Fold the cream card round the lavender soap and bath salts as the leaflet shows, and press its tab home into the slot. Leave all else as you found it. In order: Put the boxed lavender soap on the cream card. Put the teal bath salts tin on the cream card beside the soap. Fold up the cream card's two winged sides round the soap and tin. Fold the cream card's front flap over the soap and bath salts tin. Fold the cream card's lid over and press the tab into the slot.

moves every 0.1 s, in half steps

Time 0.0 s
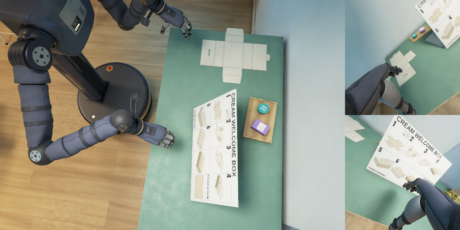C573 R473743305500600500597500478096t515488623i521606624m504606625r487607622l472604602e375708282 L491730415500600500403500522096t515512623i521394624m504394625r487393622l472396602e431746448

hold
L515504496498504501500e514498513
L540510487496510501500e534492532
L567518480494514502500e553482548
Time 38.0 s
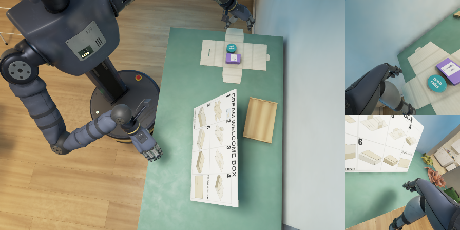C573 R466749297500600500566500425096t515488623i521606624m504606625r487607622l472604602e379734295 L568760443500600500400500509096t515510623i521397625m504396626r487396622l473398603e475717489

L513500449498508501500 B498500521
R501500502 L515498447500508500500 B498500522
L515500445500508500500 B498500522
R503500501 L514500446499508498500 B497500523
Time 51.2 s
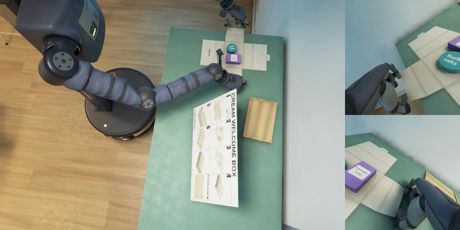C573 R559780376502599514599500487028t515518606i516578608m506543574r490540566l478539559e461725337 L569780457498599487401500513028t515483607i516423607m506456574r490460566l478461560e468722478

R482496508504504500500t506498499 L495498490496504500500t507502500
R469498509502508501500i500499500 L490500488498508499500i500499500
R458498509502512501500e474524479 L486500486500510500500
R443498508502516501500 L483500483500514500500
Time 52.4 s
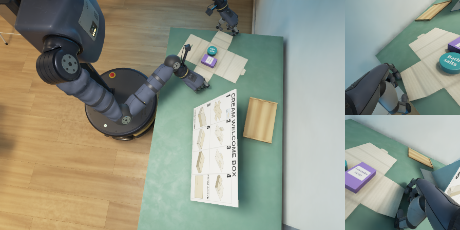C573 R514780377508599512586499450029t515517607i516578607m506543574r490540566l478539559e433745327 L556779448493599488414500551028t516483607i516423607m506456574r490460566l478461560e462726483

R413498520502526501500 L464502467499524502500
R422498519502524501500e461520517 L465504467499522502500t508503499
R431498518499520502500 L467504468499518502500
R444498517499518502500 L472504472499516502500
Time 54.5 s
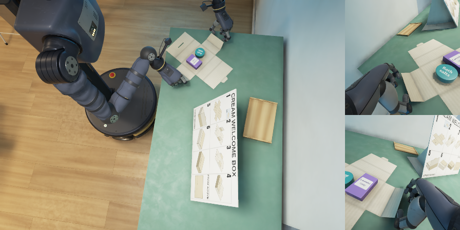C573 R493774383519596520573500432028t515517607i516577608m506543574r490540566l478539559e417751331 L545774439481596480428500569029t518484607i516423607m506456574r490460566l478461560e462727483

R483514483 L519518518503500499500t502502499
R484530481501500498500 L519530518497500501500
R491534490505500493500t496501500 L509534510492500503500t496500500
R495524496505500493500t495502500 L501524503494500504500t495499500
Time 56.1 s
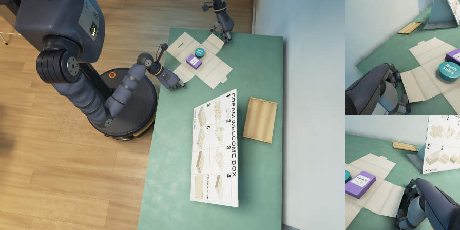C573 R491779382525593526572500431028t515517607i516577608m506543574r490540566l478539559e410752326 L546777440479595478428501569029t515483607i516423607m506456574r490460566l478461560e463726481

R508488507504500495500i500500499 L494496493499500504500
R509486510507500494500t502499500 L492494493
R509486510507500494500 L493494491497500503500t503501500
R511488511507500494500t503499500 L491494490496500505500
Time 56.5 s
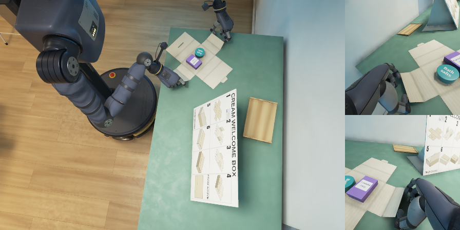C573 R493776384528591530572500431028t515517607i516577607m506543574r490540566l478539559e410752326 L545775439478595476427500569029t515483607i516423607m506456574r490460566l478461560e463726482

R509490510507500494500 L491494490496500505500
R505492504501500496500 L494496493497502503500
R489498489492498505500i500500501e509496493 L511500511498502499500
R477508476483498515500 L525510525501502496500
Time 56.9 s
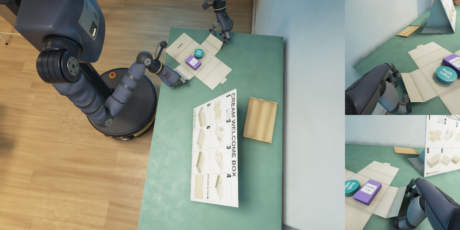C573 R493774384529591530573500431029t517516607i516577607m506543574r490540566l478539559e411752326 L545774438475594475428500570029t517484607i516423607m506456574r490460566l478461560e464725481

R481526478483500515500 L522524521504500495500t499500500
R491536490489500511500t499500500 L507536509507500494500
R496526499 L499526502
hold
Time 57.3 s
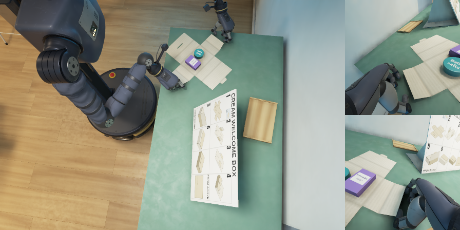C573 R490780381522595523573500431029t517516607i516577608m506543574r490540566l478539559e411752326 L548780441478595478429500570029t516484607i516423607m506456574r490460566l478461560e465724479

Rt499500500
hold
R502500501 L497500497
R511502511503500497500 L481502482496500505500
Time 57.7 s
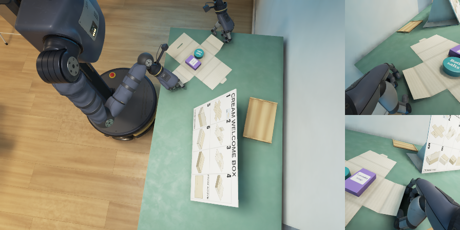C573 R491780381522595523573500431029t516516607i516577608m506543574r490540566l478539559e411752326 L547780440478595477428500570029t516484607i516423607m506456574r490460566l478461560e465725479

R522502521507498492500 L464502465493500508500
R526502527511498489500 L461502461490498509500
R524500526510500491500 L469500469490500509500e485514505
R522500521507500494500i500500499 L479500477493500506500
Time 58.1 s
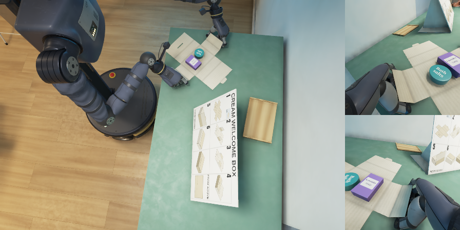C573 R496780387527592529573500432029t515516607i516577608m506543574r490540566l478539559e412752329 L540780433473592471428500570029t516484607i516423607m506456574r490460566l478461560e461729480

R518498515 L485500483497500503500
R513492511497500501500 L488496487500500500500
R507486509 L489488489
R509480514t501501500e521496512 L488482487503502499500
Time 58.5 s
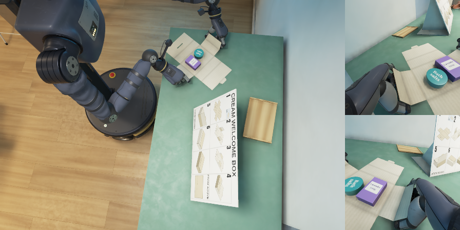C573 R498778389527592528573499432029t515516607i516578607m506543574r490540566l478539559e415752331 L538778431473592471428501569029t515484607i516423607m506456574r490460566l478461560e459730481

R514476518e527496515 L483478483
R519476522i500499501 L480478479500500500500t501500500
R524480526503500499500t501500500 L475480475497500503500
R530488533506500496500 L469490469494500504500
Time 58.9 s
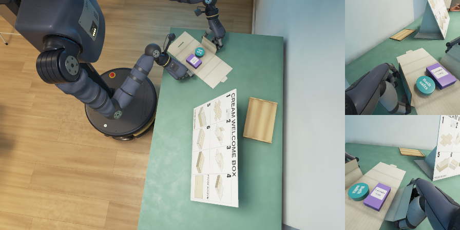C573 R502774394528591530573500432028t516517607i516577608m506543574r490540566l478539559e420751335 L533774426472591470428500569029t515484607i516423607m506456574r490460566l478461560e456732483

R533498536507500494500 L467498464493500506500
R530504533507500494500 L470504467493500508500
R525508525507500494500t501499500 L476506474493500506500t501500500
R514506514 L486506486
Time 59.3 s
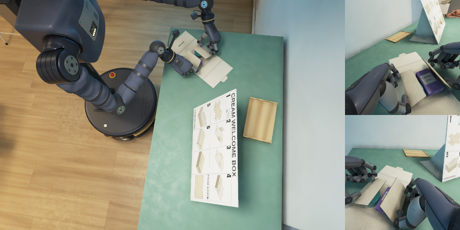C573 R509775400532588534573500432028t517517607i516576608m506543574r490540566l478539559e423751341 L527774420468589466428501569029t516484607i516423607m506456574r490460566l478461560e453735482

Rt500499500i500501500 Li500499500
Rt499500500
hold
hold
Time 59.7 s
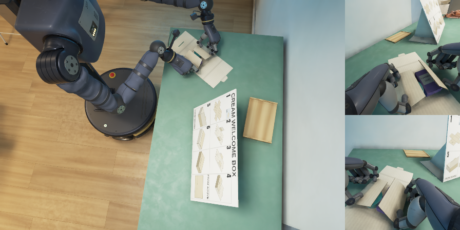C573 R509775400532588534573500432029t516516607i516577607m506543574r490540566l478539559e423751341 L527774420468589466428501569029t516483607i516422607m506456574r490460566l478461560e453735482

R505502508
R510504519
R509502516 L498500499499500502500
R500500504498500499500 L503500503500502500500
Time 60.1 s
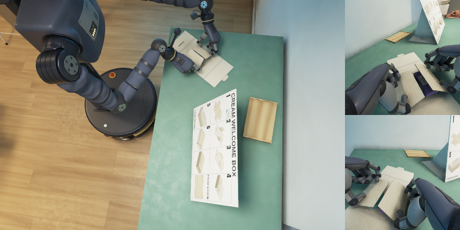C573 R510775402532588534573499432029t516517607i516578607m506543574r490540566l478539559e424751343 L527774420468588466428500569029t515483607i516422607m506456574r490460566l478461560e453735482

R484496485492498499500 L523498524499504491500
R469486469485494499500e490500464 L543490549498508484500
R460472459478488491500 L547474557491512479500
R463462462476486484500 L539460543485514477500
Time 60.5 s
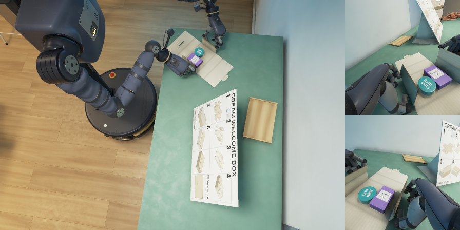C573 R504771396535590525577488437029t516517607i516578608m506543574r490540566l478539559e423751337 L536771429476590464434512574029t516483607i516422607m506456574r490460566l478461560e456732483

R475472475485492488500 L523472524489508485500
hold
hold
R502502501500500500500 L500500500500500500500
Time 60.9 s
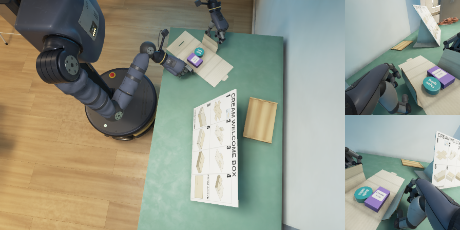C573 R502768394538590522577483439029t516517607i516578608m506543574r490540566l478539559e421751333 L538768431479590461436518575029t516483607i516422607m506456574r490460566l478461560e457731484

hold
hold
R500496500498498499500 L499496502499500497500
R502474501488492491500 L497470503494506489500
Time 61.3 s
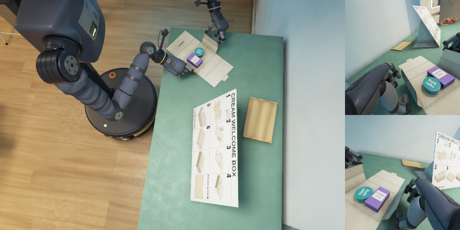C573 R502767394538590521578481440029t516517607i516578608m506543574r490540566l478539559e421751333 L538767431480590461437519575029t516483607i516422607m506456574r490460566l478461560e457731484

R506452502480484484500 L495448502489512483500
R512462509483480487500 L491458495491516484500
R516484515489480496500 L488484487495518490500
R517498517492480499500e526488489 L486498482498518493500
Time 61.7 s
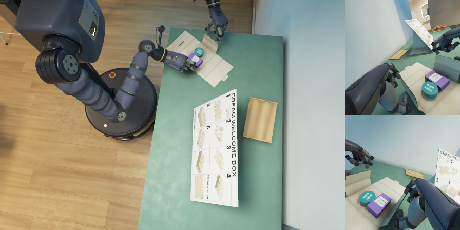C573 R505761396542589517583469454029t516517607i516578608m506543574r490540566l478539559e425749331 L536760429485590458449529581029t516483607i516422607m506456574r490460566l478461560e456731485

R517500517495482502500 L486502482502516494500
R517504517500488511500 L484506481511510500500
R515506517507496520500 L482510480519504507500
R515510517512502524500 L480516479525498514500
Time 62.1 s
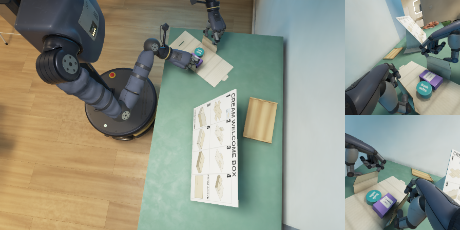C573 R508762400532592521589478460029t516517607i516578608m506543574r490540566l478539559e430747332 L532762426481593468453520586029t516483607i516422607m506456574r490460566l478461560e457730484

R517514517513506527500 L481518478528496517500
R517520517513504528500 L480522479528496517500i500501500
R519526518513500528500 L484528481527498515500
R516532515512502524500i499499500 L488534487521496512500
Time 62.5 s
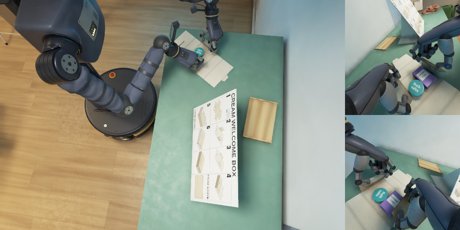C573 R511766404514595530591500458029t513517607i517579608m506543574r490540566l478539559e434746338 L528767422471595486451498587029t516483607i516422607m506456574r490460566l478461560e460729482

R511534511509506516500t504500500 L491534490513492509500
R507532505506510511500t505500500e500502511 L495530496506490507500
R502528501504512506500i499498499e497502507 L498524499499490502500i499501501
R498520499497512492500t502499500 L503518503488490491500
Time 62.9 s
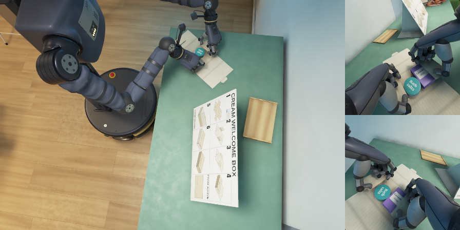C573 R512772405509594533588508452028t518517607i516577607m506543574r490540566l478539559e435746341 L527773421469594486445494583029t516484607i516423608m506456574r490460566l478461560e459730480

R496514499488510480500i499499500 L502512505480490486500
R494512498486508475500 L500508504485494490500i500500499
R495510496488506476500t499500500i500501500
R495512496491504486500t498499500
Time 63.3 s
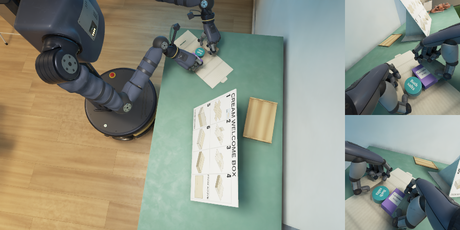C573 R511772404526593524585490448028t520517606i516577607m506543574r490540566l478539559e431748341 L527774421475594477442505581029t516484607i516423607m506456574r490460566l478461560e454734482

R499510497495502496500t496499500 L503498499i500499500
R501488498 L504476501
R502458494497498501500t495498500 L503450508
R506424490496488500500t496499500e531484486 L503430520503498497500t499500500
